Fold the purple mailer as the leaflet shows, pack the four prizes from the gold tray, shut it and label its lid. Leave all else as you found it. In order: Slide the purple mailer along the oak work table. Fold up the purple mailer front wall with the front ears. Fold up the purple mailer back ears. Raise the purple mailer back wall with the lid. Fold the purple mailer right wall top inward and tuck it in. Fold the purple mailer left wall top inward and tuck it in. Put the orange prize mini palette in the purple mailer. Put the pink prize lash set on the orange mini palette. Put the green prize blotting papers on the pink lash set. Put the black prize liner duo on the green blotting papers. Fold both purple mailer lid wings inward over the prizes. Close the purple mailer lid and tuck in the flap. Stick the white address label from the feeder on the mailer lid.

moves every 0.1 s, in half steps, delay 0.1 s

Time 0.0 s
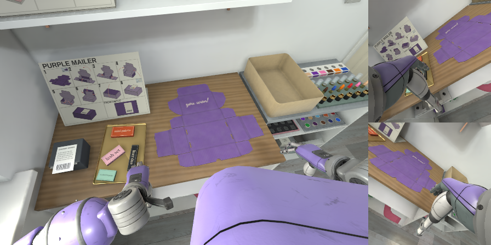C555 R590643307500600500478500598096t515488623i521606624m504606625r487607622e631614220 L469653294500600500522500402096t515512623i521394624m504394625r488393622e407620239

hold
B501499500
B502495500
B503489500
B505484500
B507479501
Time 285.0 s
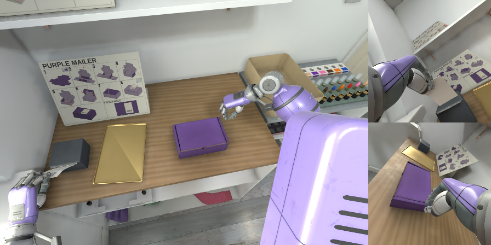C555 R548655368500600500401500514004t515537625i521556625m504556626r488557622e618629314 L396640298483553583511585448000t515460624i521449625m504449625r488452621e435636178

L599498539
L599500542
L595502540
L598502540e503548537
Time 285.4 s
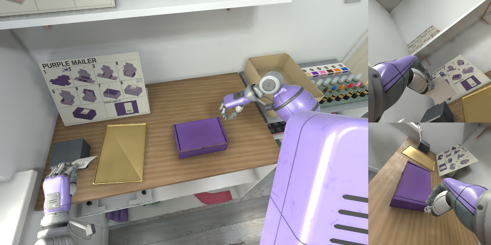C555 R548655368500600500401500514004t515537625i521556625m504556626r488557622e618629315 L417640306483553583511585448000t515460624i521449625m504449625r488452621e437647182

L598500540e500544544
R500500500 L599500542e496542553
L599500542
L595500540
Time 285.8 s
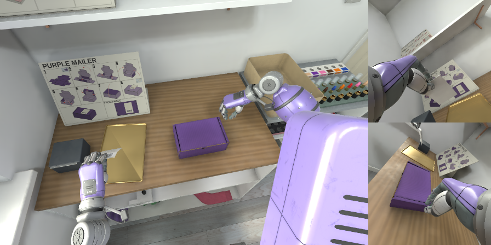C555 R548655368500600500401500514004t515537625i521556625m504556626r488557622e618629315 L438640315483553583511585448000t515460624i521449625m504449625r488452621e437657193

L597502539
L598502540
L596502541
L600502544
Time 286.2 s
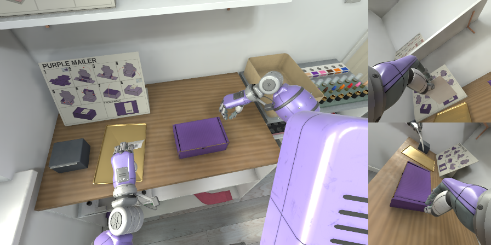C555 R548655368500600500401500514004t515537625i521556625m504556626r488557622e618629315 L459640324482553583511585448000t515460624i521449625m504449625r488452621e440668213

L598502540
L600500541e566550601
L598500540t502491497m500502499e572542592
L598502540e583536586
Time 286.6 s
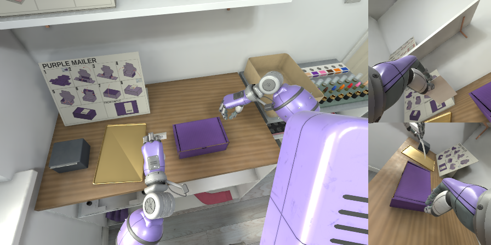C555 R548655368500600500401500514004t515537625i521556625m504556626r488557622e618629315 L480640333482553583511585448000t515460624i521449625m504449625r488452621e454679234

L600502541e587528579
L599500539e587520570
L597500539e587512563
L598500540e572498564
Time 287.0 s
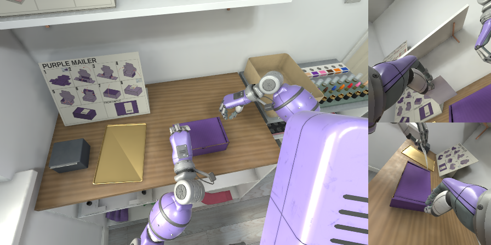C555 R548655368500600500401500514004t515537625i521556625m504556626r488557622e618629315 L502640342483553583511585448000t515460624i521449625m504449625r488452621e473684250

L595500540e541478571
L583500535e528470565
L563502526500500500500e531480542
L536500514
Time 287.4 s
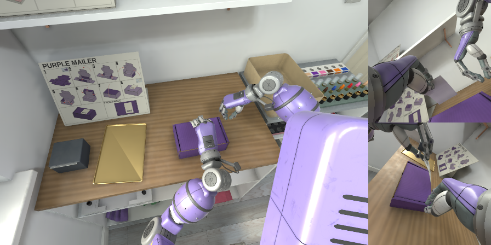C555 R548655368500600500401500514004t515537625i521556625m504556626r488557622e618629314 L521640350482553583511585448000t515460624i521449625m504449625r488452621e482679263

L512500505
hold
hold
hold
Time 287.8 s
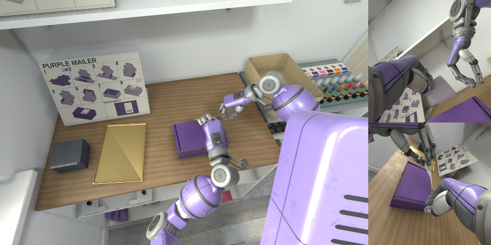C555 R548655368500600500401500514004t515537625i521556625m504556626r488557622e618629314 L524640351482553583511585448000t515460624i521449625m504449625r488452621e483679264

hold
L498522501499500503500
L498540501499500505500
L498538501
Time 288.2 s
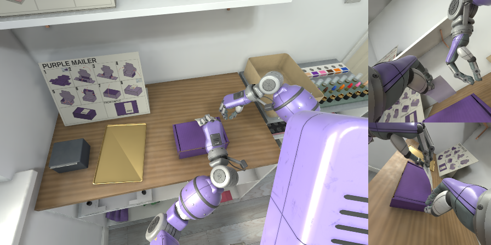C555 R548655368500600500401500514004t515537625i521556625m504556626r488557622e618629314 L523644351481553583509585448000t515460624i521449625m504449625r488452621e482680261

L499528498
L501528490
R495500499 L505530481e492512479
R466504494 L506530478
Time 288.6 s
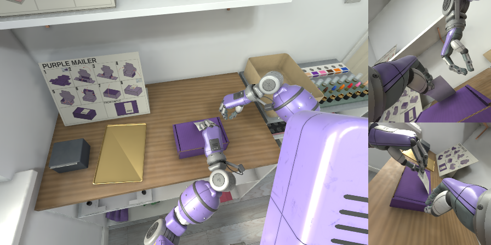C555 R547655368500600500401500514004t515537625i521556625m504556626r488557622e618629315 L524651349481553583509585448000t515460624i521449625m504449625r488452621e481683257

R436510489500502500500 L504532479
R419512485 L502534483
R421514484 L501532486
R430516483500500500500 L504534486
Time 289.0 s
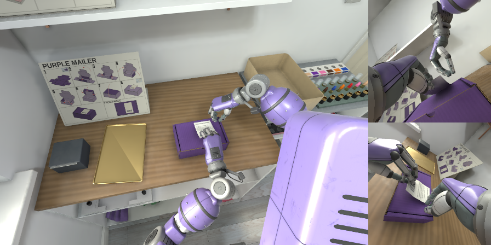C555 R532658365500600500401500515004t515537625i521556625m504556626r488557622e609631317 L524658345481553583509585448000t515460624i521449625m504449625r488452621e480685251

R442520483 L503534489
R458520487 L501522495
R475520494
R489522497
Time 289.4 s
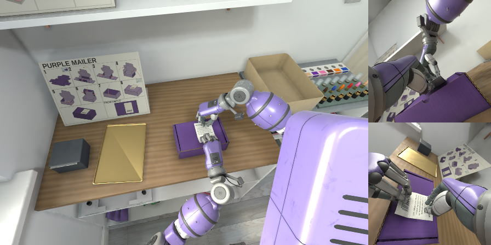C555 R522662362500600500401500515004t515537625i521556625m504556626r488557622e603633318 L525663344481553583509585448000t515460624i521449626m504449625r488452621e480687248

R497520499
R502516499
R503512501
hold
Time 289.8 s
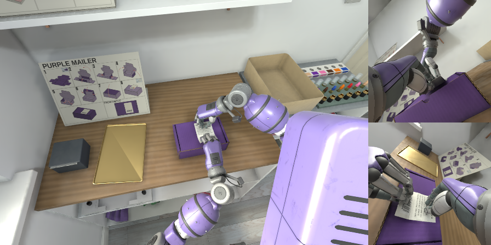C555 R522664362499600500401499515004t515538625i521556625m504556625r488557622e603634317 L525663344481553583509585448000t515460624i521449625m504449625r488452621e480686248

hold
Lt501493498i500505498m500501500r500501499
Lt500498499i500502499r500501500
Lt500501500i500499500m500499500r500499500
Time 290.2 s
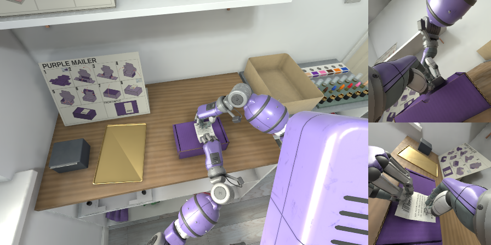C555 R522664362500600500401499515004t515538625i521556625m504556625r488557622e603634317 L525663344481553583509585448000t515460624i521449625m504448626r488452621e480686248

Rt500499499m500501500 Lt500501500i500498500m500499500r500498500
Lt500502500i500498500m500497500r500497500
Lt500503500i500497500m500497500r500497500
Lt500507500i500493500m500492500r500492500
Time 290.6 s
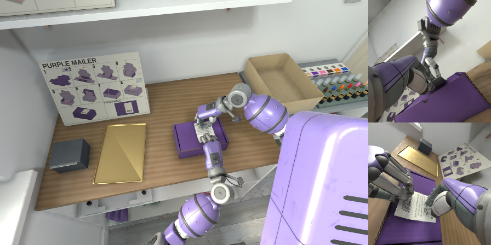C555 R522665362499600500401499515004t515537624i521556625m504556625r488557622e603634317 L525663344481553583509585448001t515463624i521447625m504446626r488450621e480686248

Rt500506499i500497499m500499500 Lt500511500i500490500m500491500r500492500
Rt501513496i500494498m500497499 Lt500511500r500491500
Rt502518493i500491496m500496498 Lt500509500r500492501
Rt502514494m500496499
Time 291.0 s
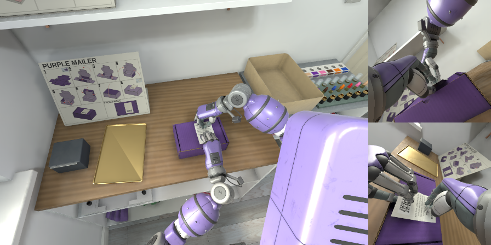C555 R522665362499600500401499515000t515544622i521553624m504553624r488557622e603634317 L525662344481553583509585448018t516471623i521437625m504437625r488439621e480686248

R503506501t500493503i500503502m500503502 L499500498t499507501
L499500498
L501500497
Rt500495501i500504501m500504501 Le495496503
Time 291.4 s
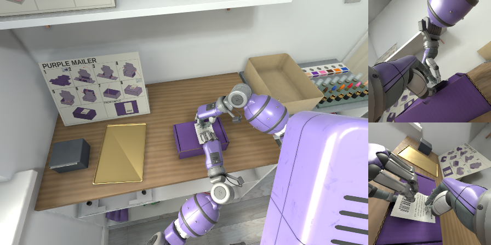C555 R522665362499600500401499515000t515541623i521553625m504554624r488557622e603634317 L525662344481553583509585448021t516473624i521437625m504437626r488436622e480686248

Rt500495501i500504501m500504501 Lt499505501
Rt500495501i500505501 Lt499504501
Rt500495502m500503502
Rt500494502 L501502497
Ri500504501 L501500495t499503501
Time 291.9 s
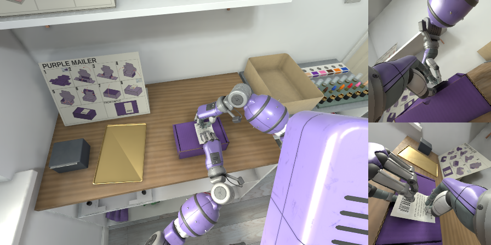C555 R522665362499600500401499515002t515539624i521556625m504556625r488557622e603634317 L525662344481553583509585448021t515473624i521437625m504437626r488436622e479686249

L502500487
Rt499494501 L503500482t499502501
L506502478
Rm500503502 L505502474
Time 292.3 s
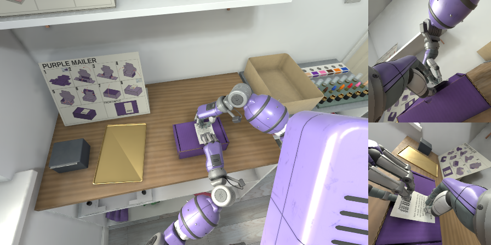C555 R522664362499600500401499515005t515537624i521558625m504556625r488557622e603634317 L525661341481553583509585448021t515473625i521437625m504437626r488436622e479687247

L508504465t500503500
Rt499496501i501501501 L502502460
L465500465507500500500e457498465
Rt497499500m499504501 L425498470514500501500t499506501e416486454
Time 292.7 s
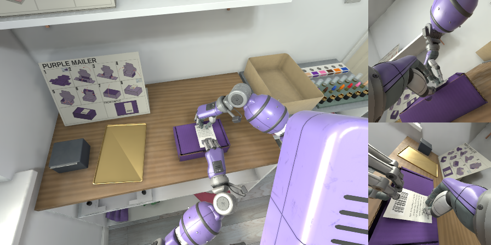C555 R522664362499600500401499515008t517534625i521558626m504556626r488557622e603634317 L525662334481552583509585449018t516470624i521437625m504437626r488436622e476688241

Rt497500500i500499500m499503501 L404500475516500500500t497506501e402476446
L401498481516500500500t498501500e404468447
Rt497501500 L401498488e409458451
Rt497502500i500499499 L402496495504500500500t499500500e417452456
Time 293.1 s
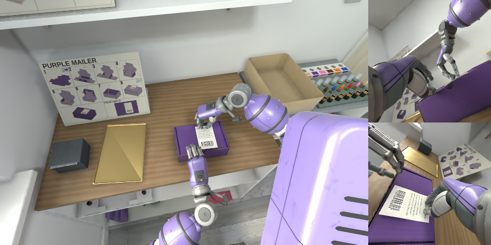C555 R522664362499600500401499515009t516534625i521558626m504557626r488557622e603634317 L505661329481542589508591459022t514473625i521437625m504437626r488436622e456681230

Rt497503500 L400496496t500498500e418442458
Rt497503499 L407496496t501496500
Rm500501500 L441498498
Rt498503499
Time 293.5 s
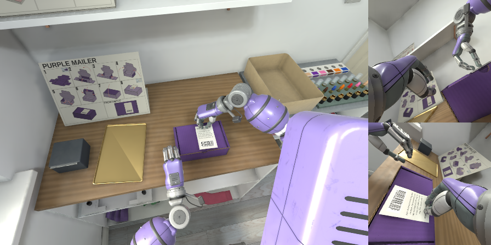C555 R522664362500600500401499515007t515535625i521557625m504558626r488557622e603634317 L485660328482541589508591460019t514471625i521437625m504437626r488436622e441670222

Rt498503499
Rm500500501
Rt499502499
Rm500499500
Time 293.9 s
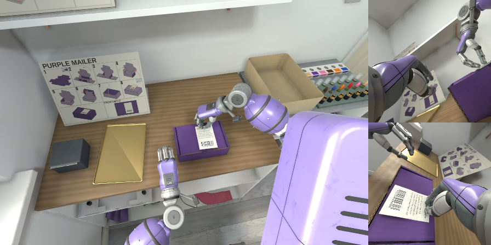C555 R522664362500600500401499515005t514537624i521557625m504558625r488557622e603634317 L485660327482541589509591460018t515470625i521437625m504437626r488436622e441670222

L499502503
hold
Rt501502500m501500501
hold
Ri499500500
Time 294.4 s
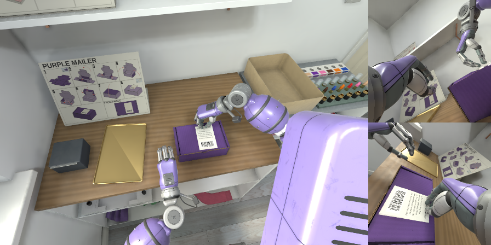C555 R522664362499600500401499515004t514537624i521557625m504557625r488557622e603634317 L484660328481541589508591460018t515470625i521437625m504437626r488436622e441670222

Rm500500501
R502504499
R502494499m499499500
R504486486t501500500e513492499
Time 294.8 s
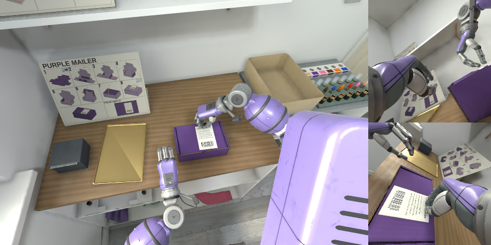C555 R522664362500600500401500515003t514538624i521557625m504556626r488557622e603634317 L484660328481541589508591460018t515470625i521437625m504437626r488436622e441670222

R509484460500502500500t501499500e530496496
R512492445500504500500e541504490 L500500500
R512502445t500499500e538508490
R508510458
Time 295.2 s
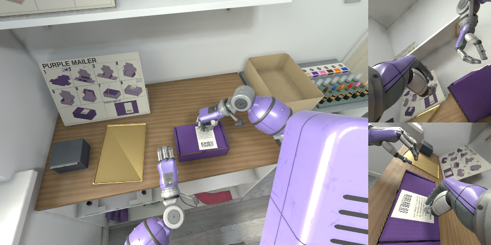C555 R524662353500600501401500517004t515538624i520557625m504556626r488557622e610634316 L484660328481541589508591460018t515470625i521437625m504437626r488436622e441670222

R504518479
R500518493
R499514498
R499504498m500501500
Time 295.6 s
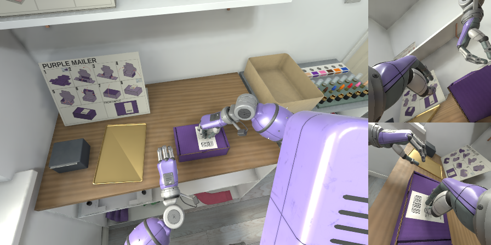C555 R524665349500600501401499517004t515537624i520557625m504555625r488557622e612636315 L484660328481541589508591460018t515470625i521437625m504437626r488436622e441670222

R501492497
R503486482
R509488456
R510502453
